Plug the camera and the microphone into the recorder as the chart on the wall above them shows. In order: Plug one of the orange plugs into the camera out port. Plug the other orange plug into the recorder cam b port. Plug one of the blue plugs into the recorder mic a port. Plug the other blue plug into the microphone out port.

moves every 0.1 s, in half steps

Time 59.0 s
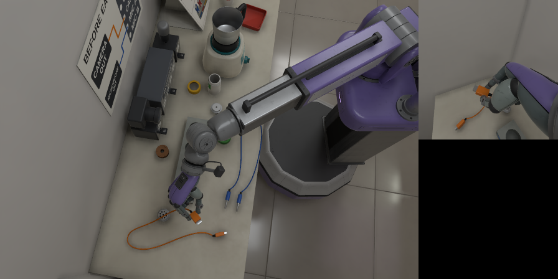C571 R495741276529580447417494445000t515532622i516562622m507533570r492529564l483531557e523706333

R486470517496538493500
R489474520496538493500
R490482524497538494500
R490490530497536494500
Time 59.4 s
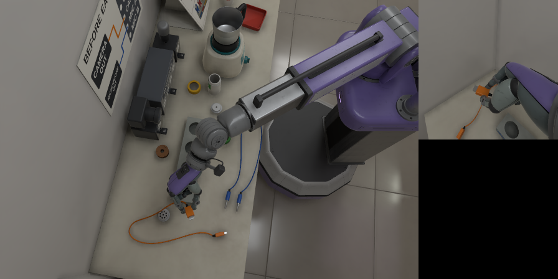C571 R491737280517577439405498470000t515532622i516562622m507533570r492529564l483531557e529702335

R490496533499536493500
R492500537499538493500
R493506541500540494500
R493510544500538494500
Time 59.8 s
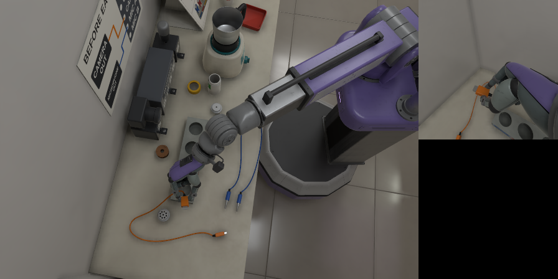C571 R489738288504576435400502496000t515532622i516562622m507533570r492529564l483531557e535702337

R493514547501538493500
R492516545500536494500t504521492
R496510530500524497500
R499504513
